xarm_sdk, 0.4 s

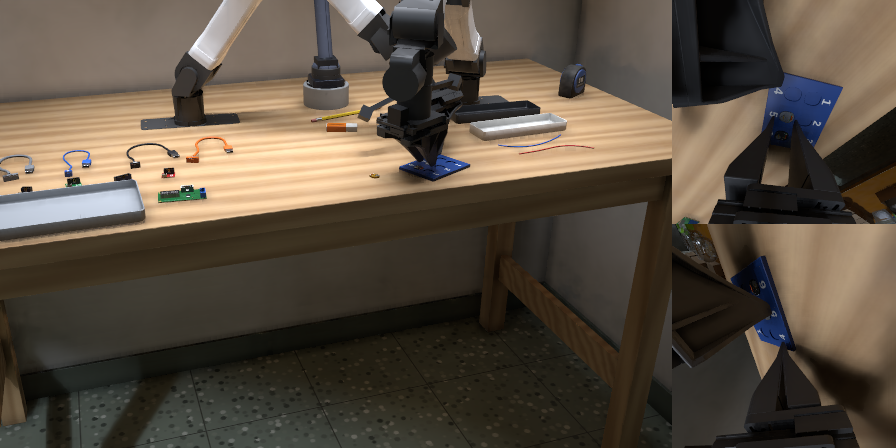R 371 122 16, 63 34 -70, -66 -25 -71, 0. L 415 90 18, -4 1 -100, 85 52 -3, 25. Camera 1616 -352 499, -88 20 -43, 23 97 0
right.set_servo_cartesian([371.4, 122.2, 15.5, -134.7, 3.9, -65.3])
right.set_gripper_position(0)
left.set_servo_cartesian([414.8, 90.1, 18.5, -178.4, -1.3, 121.3])
left.set_gripper_position(283)

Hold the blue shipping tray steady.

right.set_servo_cartesian([371.2, 122.4, 15.7, -134.7, 3.9, -65.2])
left.set_servo_cartesian([415.9, 86.9, 19.7, -178.2, -0.7, 121.3])
left.set_gripper_position(281)
